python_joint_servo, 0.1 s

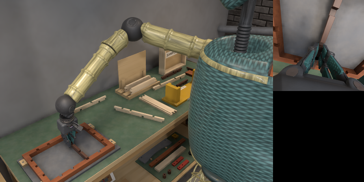R joints 104 -5 58 86 -81 -61 -78, 710 249 47, 16 -4 -99, 26 96 0, 12. Torso joints 656. Base. Camera -78 879 876, 46 -73 -51, -85 -52 -2
arm.servo_j([1.818, -0.081, 1.010, 1.498, -1.422, -1.057, -1.366])
arm.gripper.move(0.012)
torso.move(0.656)
base.move(0.000, 0.000, 0.000)

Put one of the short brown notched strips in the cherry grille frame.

arm.servo_j([1.818, -0.081, 1.008, 1.504, -1.426, -1.052, -1.369])
arm.gripper.move(0.000)
